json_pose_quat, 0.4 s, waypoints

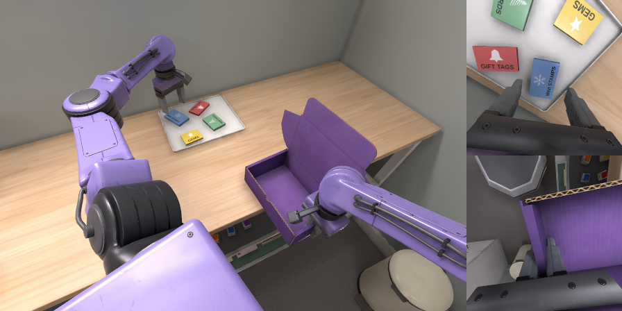R 410 116 884, 0 0 -100, 16 99 0, 13. L 341 756 937, 0 -1 -100, -97 -25 1, 75. Base. Head 53 50. Camera 97 62 1476, 39 51 -77, 79 -61 0
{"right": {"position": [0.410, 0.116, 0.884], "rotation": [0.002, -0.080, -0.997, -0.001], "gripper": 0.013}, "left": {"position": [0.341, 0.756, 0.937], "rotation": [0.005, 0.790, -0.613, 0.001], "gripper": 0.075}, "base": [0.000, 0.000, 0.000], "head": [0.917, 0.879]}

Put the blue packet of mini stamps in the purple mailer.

{"right": {"position": [0.409, 0.116, 0.884], "rotation": [0.004, -0.080, -0.997, 0.000], "gripper": 0.000}, "left": {"position": [0.342, 0.760, 0.878], "rotation": [0.000, 0.792, -0.610, 0.000]}}
